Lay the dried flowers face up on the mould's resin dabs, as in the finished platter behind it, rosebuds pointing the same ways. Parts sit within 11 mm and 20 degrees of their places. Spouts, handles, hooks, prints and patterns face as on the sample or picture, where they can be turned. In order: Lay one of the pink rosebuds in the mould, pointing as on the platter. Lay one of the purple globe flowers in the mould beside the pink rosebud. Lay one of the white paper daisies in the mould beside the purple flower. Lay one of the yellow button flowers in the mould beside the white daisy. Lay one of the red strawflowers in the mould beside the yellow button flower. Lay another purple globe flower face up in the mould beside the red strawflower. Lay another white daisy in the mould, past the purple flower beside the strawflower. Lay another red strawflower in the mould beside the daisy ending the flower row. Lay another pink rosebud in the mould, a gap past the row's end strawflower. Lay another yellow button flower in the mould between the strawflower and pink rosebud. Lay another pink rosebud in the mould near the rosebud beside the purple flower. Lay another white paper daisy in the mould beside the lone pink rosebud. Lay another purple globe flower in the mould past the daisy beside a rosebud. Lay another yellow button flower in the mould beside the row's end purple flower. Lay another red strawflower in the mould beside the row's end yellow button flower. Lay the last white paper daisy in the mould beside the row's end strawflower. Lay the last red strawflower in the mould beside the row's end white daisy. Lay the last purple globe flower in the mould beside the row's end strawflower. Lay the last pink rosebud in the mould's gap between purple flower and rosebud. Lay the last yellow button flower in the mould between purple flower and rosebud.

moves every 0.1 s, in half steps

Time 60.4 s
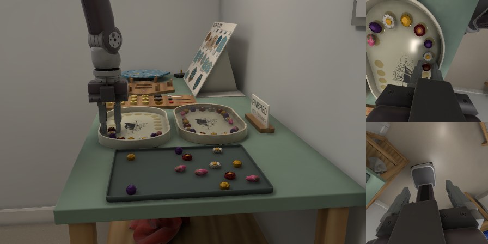C517 R425521314499600500453500412094e391404320 L455575477500600500400500492025e439451458

L508456488500494500500
L515468473500490500511
L532478454500484500500
L546486437500478500500
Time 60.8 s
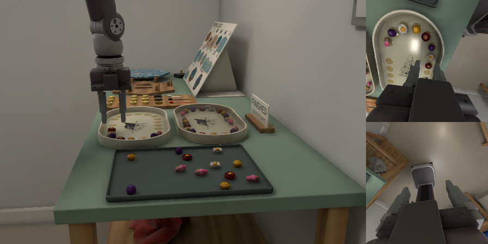C517 R425521314499600500453500412094e391404320 L459567473500600500401500484036e441445453

L556494419498476499500
L563498411498476499500
L566498406498476499500
L566498406498476499500
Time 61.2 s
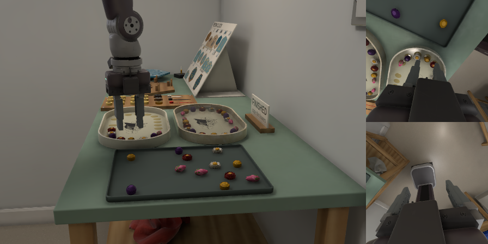C517 R425521314499600500453500412094e391404320 L472566455499600500405500468036e450444441

L567498404499476497500
L566500406499476497500
L566498406498476499500
L565498405496476499500
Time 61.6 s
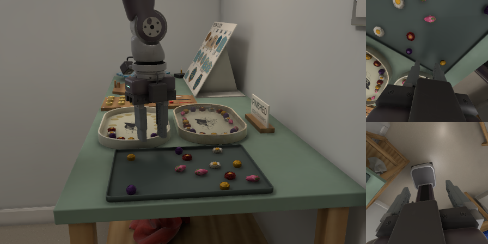C517 R425521314499600500453500412094e391404320 L486566436499600501413500452036e458445427

L560500412497476497500
L555504423499478497500
L540514442498480499500
L526522460498482499500
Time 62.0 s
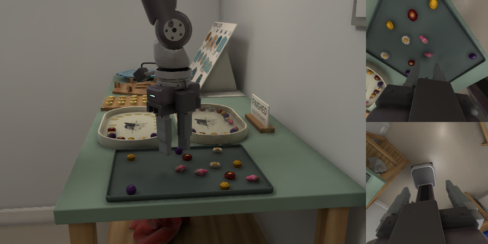C517 R425521314499600500453500412094e391404320 L496567421500600501420500440036e464449417

L513520479498488499500
L505510491
L501502498499498497500
hold
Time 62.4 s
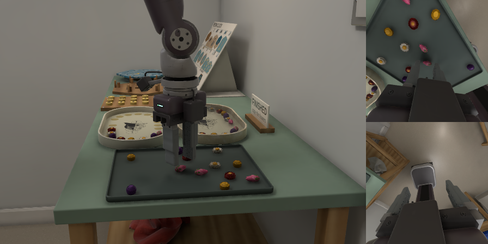C517 R425521314499600500453500412094e391404320 L499571418500600500425500434036e465452415

hold
L498510499500502500500
L498524499
L498524499
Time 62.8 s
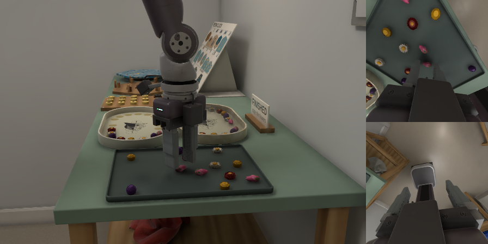C517 R425521314499600500453500412094e391404320 L499573417500600500425500434036e466454415

L500516500
hold
hold
hold
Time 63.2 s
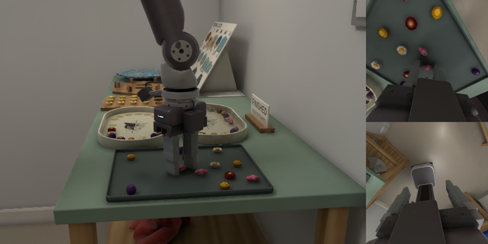C517 R425521314499600500453500412094e391404320 L499576418500600500425500434036e467456415

L498498499500500500485
hold
hold
hold
